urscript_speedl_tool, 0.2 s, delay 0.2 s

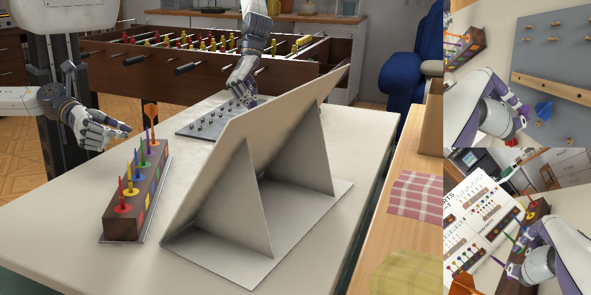R -223 342 888, 96 27 -3, -3 0 -100, 7, tips 15 31 124, 15 63 126, 7 43 74, -10 40 66, -22 39 59. L 77 366 1144, 39 90 -18, 86 -28 43, 0, tips 15 -31 123, 18 -46 124, 6 -45 63, -10 -43 56, -22 -42 51. Base. Camera 448, 0 40 92, 100 0 0

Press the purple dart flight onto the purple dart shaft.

speedl(in_tool([0.000, 0.000, 0.000, 0.00, 0.00, 0.00]), a=5) # right
rq_move(234) # right
set_thumb([0.000, 0.000, 0.000]) # right
set_index([0.000, 0.000, 0.000]) # right
set_middle([0.000, 0.000, 0.000]) # right
set_ring([0.000, 0.000, 0.000]) # right
set_little([0.000, 0.000, 0.000]) # right
speedl(in_tool([-0.085, -0.190, -0.077, 0.06, 0.46, -0.23]), a=5) # left
rq_move(255) # left
set_thumb([0.000, -0.008, 0.001]) # left
set_index([0.000, 0.000, 0.000]) # left
set_middle([0.000, 0.000, 0.000]) # left
set_ring([0.000, 0.000, 0.000]) # left
set_little([0.000, 0.000, 0.000]) # left
set_base([0.000, 0.000, 0.00])
